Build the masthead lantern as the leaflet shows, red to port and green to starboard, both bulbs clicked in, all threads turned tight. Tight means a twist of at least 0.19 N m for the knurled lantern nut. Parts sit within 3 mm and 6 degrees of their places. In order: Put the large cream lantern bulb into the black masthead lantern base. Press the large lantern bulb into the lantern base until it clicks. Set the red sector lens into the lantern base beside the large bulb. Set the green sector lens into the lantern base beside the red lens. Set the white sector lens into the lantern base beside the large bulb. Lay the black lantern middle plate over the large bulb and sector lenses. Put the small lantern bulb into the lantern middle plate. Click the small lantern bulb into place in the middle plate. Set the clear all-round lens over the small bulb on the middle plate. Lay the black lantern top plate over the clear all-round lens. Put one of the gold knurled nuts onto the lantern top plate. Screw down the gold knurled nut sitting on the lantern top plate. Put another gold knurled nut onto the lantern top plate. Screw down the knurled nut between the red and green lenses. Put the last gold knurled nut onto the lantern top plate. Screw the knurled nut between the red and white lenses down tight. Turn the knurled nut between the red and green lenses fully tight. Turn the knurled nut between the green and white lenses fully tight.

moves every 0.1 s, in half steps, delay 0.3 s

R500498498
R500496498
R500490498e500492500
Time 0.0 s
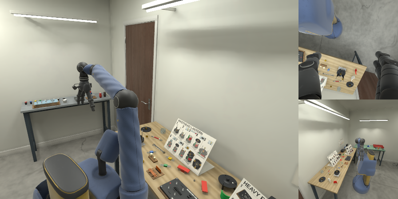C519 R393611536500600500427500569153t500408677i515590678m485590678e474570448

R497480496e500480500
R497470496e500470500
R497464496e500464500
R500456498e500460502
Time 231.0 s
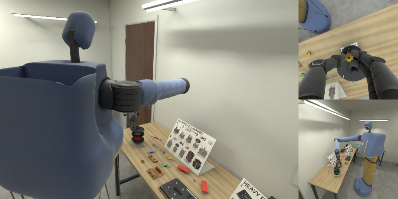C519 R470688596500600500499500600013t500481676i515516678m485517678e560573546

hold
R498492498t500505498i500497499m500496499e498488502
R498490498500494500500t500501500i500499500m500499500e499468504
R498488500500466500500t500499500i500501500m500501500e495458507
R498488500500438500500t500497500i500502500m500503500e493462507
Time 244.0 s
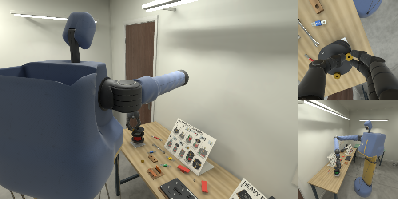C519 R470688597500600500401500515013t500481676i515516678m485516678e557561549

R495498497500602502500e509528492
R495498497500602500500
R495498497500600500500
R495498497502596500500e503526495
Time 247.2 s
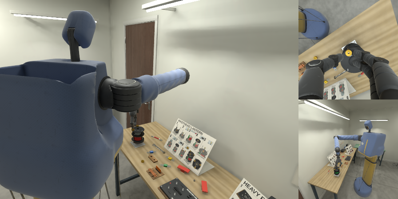C519 R470679596501600501505499600029t500474677i515524678m485525678e558555548

R507490472502500500500
R516488456500500498500
R524488443496498499500
R533498429495498497500
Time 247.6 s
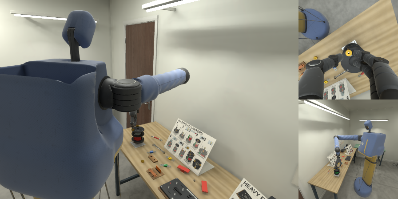C519 R470679595500600501506499600029t500474677i515524678m485525678e560555547

R543510415
R551528405504500497500
R555540402510498498500e573528432
R553550403514498499500e574534427
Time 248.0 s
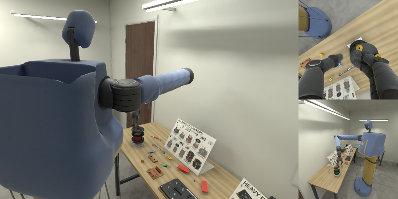C519 R476678582502600499505501600029t500474677i515524678m485525678e568555540

R549554405514498499500
R545552412510498500500
R541556415506498501500
R537548426502498500500
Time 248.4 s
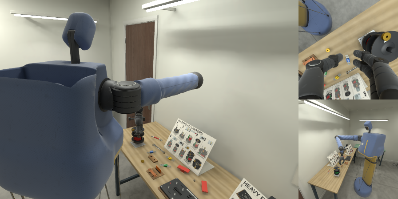C519 R488687563502600507504493600029t500474677i515524678m485525678e582562526

R530542433496498501500e540524444
R523534447488498502500e527516458
R519526458484500503500
R513518469486500503500
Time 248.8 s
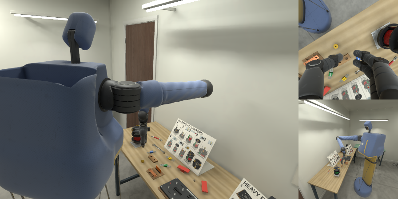C519 R497698546502599511502489599029t500474677i515524678m485525678e591570513

R508512478490500502500
R504504487494500501500
hold
hold
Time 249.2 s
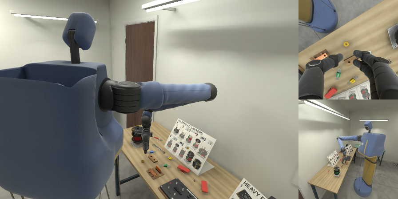C519 R500704538500600502502498600029t500474677i515524678m485525678e594572509

hold
R492508500
R487520498500500498500
R480534500
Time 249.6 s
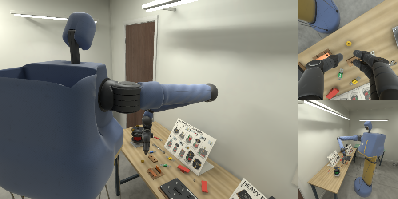C519 R501704537499600500502500600029t500474677i515524678m485525678e594572508

R475546499
R473556497e477540520
R475560497e479540518
R482554499
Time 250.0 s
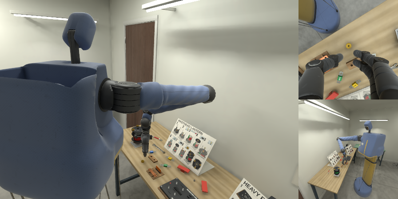C519 R498711537500600500502500600029t500474677i515524678m485525678e591578513

R491548498
R498534498
R497526496
R498520498
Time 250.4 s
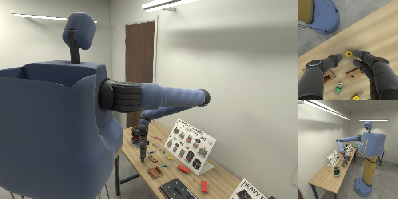C519 R494723537500600500502500600029t500474677i515524678m485525678e587585516

R496516499
R498508500
Ri500501500
R498508498
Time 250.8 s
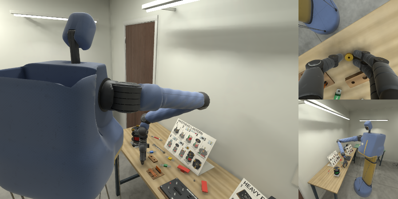C519 R494727537500600500502500600029t500474676i515524678m485525678e587589516

hold
Rt500502500i500499500m500499500
R498506498t500505499i500496499m500496499
R498504498t500508498i500493499m500494499
R498502500
Rt500507498m500495499
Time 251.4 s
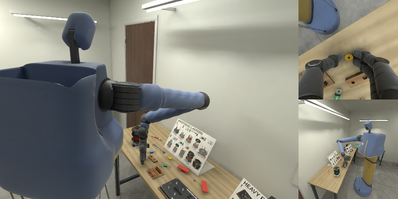C519 R494727537500600499502501600029t500474676i515524678m485525678e587589516

Rt500505499i500496499m500496499
R497498496m500496499
R497492496i500496499
R497484496m500496499
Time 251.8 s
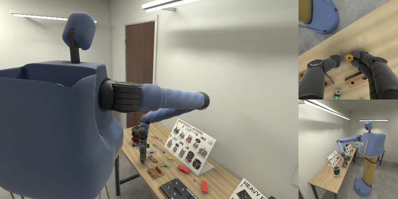C519 R494728537500600500502500600016t500481674i515518677m485519677e587589515

R498472498t500504499e504480499
R498466498e502474502
R498462498
R498462498t500505499
